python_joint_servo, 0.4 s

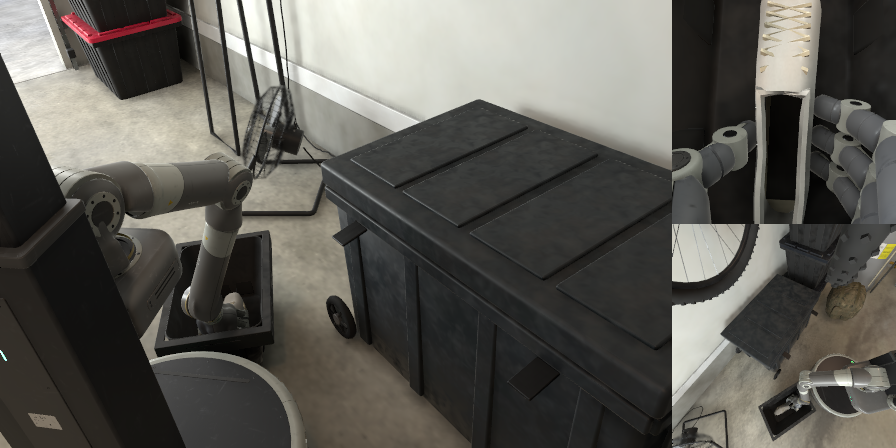R joints 15 109 21 84 15 -43 53, 531 97 68, 46 11 -88, 30 -95 4, 44, tips 0 -33 176, 30 33 177, 0 34 178, -30 35 178. Torso joints 452. Camera -567 -595 1273, 79 23 -57, 20 -97 -10
arm.servo_j([0.265, 1.896, 0.369, 1.468, 0.262, -0.742, 0.925])
arm.gripper.move(0.044)
arm.move_thumb(0.000, -0.033, 0.176)
arm.move_index(0.030, 0.033, 0.177)
arm.move_middle(0.000, 0.034, 0.178)
arm.move_ring(-0.030, 0.035, 0.178)
torso.move(0.452)

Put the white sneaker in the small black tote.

arm.servo_j([0.250, 1.879, 0.361, 1.472, 0.279, -0.715, 0.911])
arm.gripper.move(0.069)
arm.move_thumb(0.000, -0.052, 0.175)
arm.move_index(0.030, 0.050, 0.177)
arm.move_middle(0.000, 0.049, 0.178)
arm.move_ring(-0.030, 0.049, 0.178)
